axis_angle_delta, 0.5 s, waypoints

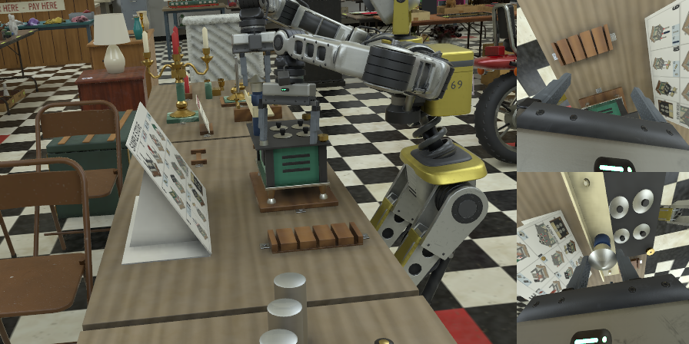R 422 -2 308, 0 18 -98, -100 0 0, 46. L 381 242 219, 9 15 -98, 87 -50 0, 109. Base. Camera 575 1597 596, -9 -94 -32, -99 11 -6

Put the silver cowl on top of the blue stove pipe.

right position: 0.0 0.0 -0.9; rotation: 0.16 0.36 0.92 0.6; gripper: 3.6
left rotation: -0.42 0.77 -0.47 0.5; gripper: 11.0
base: 0.0 0.0 0.0
